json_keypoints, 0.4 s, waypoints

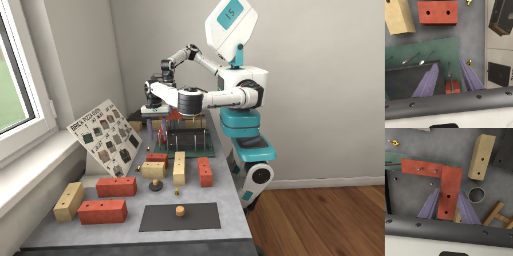R 432 -93 160, 1 0 -100, -1 -100 0, 44. L 480 149 90, 0 0 -100, 100 -1 0, 55. Base. Camera 321 1106 521, -1 -93 -37, -100 3 -3
{"right": {"points": [431.4, -93.6, 280.0, 432.4, -61.4, 160.1, 431.5, -125.3, 160.0]}, "left": {"points": [479.5, 149.4, 210.0, 517.2, 149.2, 90.1, 442.3, 149.8, 89.9]}, "base": [0.0, 0.0, 0.000]}

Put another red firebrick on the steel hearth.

{"right": {"points": [430.7, -93.2, 248.6, 431.7, -66.1, 128.6, 431.0, -119.9, 128.6]}, "left": {"points": [479.1, 149.2, 210.3, 516.9, 149.0, 90.4, 442.0, 149.7, 90.2]}}
